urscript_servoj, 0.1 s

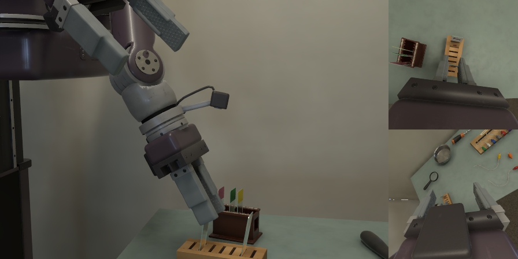R joints 54 -3 35 140 -50 -41 28, 324 -364 307, 72 -13 -68, -39 -89 -24, 94. L joints -63 55 34 64 107 -25 121, 370 -218 81, 49 -7 -87, -16 -99 -1, 25. Torso joints 864. Camera 470 -860 292, -19 97 -15, 98 19 0
servoj([0.9462, -0.0597, 0.6054, 2.4473, -0.8755, -0.7153, 0.4923]) # right
rq_move(0) # right
servoj([-1.0973, 0.9648, 0.6005, 1.1230, 1.8742, -0.4375, 2.1081]) # left
rq_move(186) # left
set_torso([0.864])

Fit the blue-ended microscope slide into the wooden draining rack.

servoj([-1.0985, 0.9666, 0.6000, 1.1226, 1.8756, -0.4378, 2.1082]) # left
rq_move(152) # left
